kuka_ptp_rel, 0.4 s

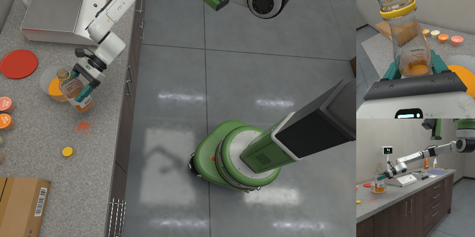R joints -12 81 -107 82 -137 3 40, 619 614 1087, -7 94 -34, 100 8 0, 68. Torso joints 576. Camera 117 653 1829, 21 -32 -92, -69 -72 9

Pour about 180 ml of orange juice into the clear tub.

GRIP(62.7)
